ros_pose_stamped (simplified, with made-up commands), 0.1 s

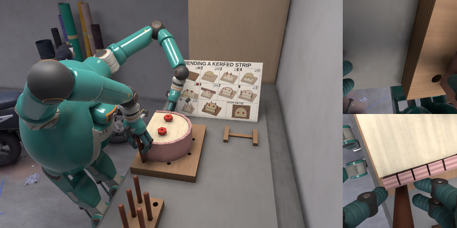R 338 -104 131, 3 9 -100, 97 -23 0, 29, tips 0 -23 145, 12 24 146, -12 22 146. L 355 228 63, -28 -27 -92, 10 -96 25, 111, tips 0 66 145, 12 -63 146, -12 -63 146. Base. Camera 675 -774 739, -24 81 -53, 97 25 -6
right_pose: {position: {x: 0.3383, y: -0.1039, z: 0.1308}, orientation: {x: -0.784, y: -0.619, z: -0.038, w: 0.028}}
right_gripper: {position: 0.0289}
right_thumb: {thumb_x: 0.0000, thumb_y: -0.0229, thumb_z: 0.1455}
right_index: {index_x: 0.0115, index_y: 0.0242, index_z: 0.1465}
right_middle: {middle_x: -0.0115, middle_y: 0.0220, middle_z: 0.1464}
left_pose: {position: {x: 0.3554, y: 0.2277, z: 0.0633}, orientation: {x: 0.979, y: 0.032, z: -0.149, w: 0.135}}
left_gripper: {position: 0.1112}
left_thumb: {thumb_x: 0.0000, thumb_y: 0.0655, thumb_z: 0.1453}
left_index: {index_x: 0.0115, index_y: -0.0628, index_z: 0.1464}
left_middle: {middle_x: -0.0115, middle_y: -0.0628, middle_z: 0.1465}
base: {forward: 0.0000, left: 0.0000, turn_left: 0.000}

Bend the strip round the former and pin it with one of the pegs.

right_pose: {position: {x: 0.3392, y: -0.1080, z: 0.1588}, orientation: {x: -0.784, y: -0.618, z: -0.030, w: 0.034}}
right_gripper: {position: 0.0321}
right_thumb: {thumb_x: 0.0000, thumb_y: -0.0242, thumb_z: 0.1454}
right_index: {index_x: 0.0115, index_y: 0.0252, index_z: 0.1465}
right_middle: {middle_x: -0.0115, middle_y: 0.0227, middle_z: 0.1464}
left_pose: {position: {x: 0.3557, y: 0.2229, z: 0.0645}, orientation: {x: 0.980, y: 0.026, z: -0.147, w: 0.135}}
left_gripper: {position: 0.1261}
left_thumb: {thumb_x: 0.0000, thumb_y: 0.0822, thumb_z: 0.1395}
left_index: {index_x: 0.0115, index_y: -0.0632, index_z: 0.1460}
left_middle: {middle_x: -0.0115, middle_y: -0.0626, middle_z: 0.1471}
base: {forward: 0.0000, left: -0.0001, turn_left: 0.000}
